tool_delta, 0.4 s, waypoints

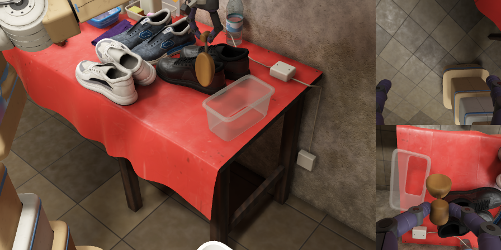R 18 667 1088, 3 100 5, -79 -1 62, 19, tips 0 -16 146, 0 19 146. L -899 656 1233, 0 100 0, 100 0 6, 126, tips 0 75 146, 0 -74 147. Camera 962, -3 67 74, 100 4 0

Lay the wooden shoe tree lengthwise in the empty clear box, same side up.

R457403501503491522485t500513495i500482493 L500500500500500500500
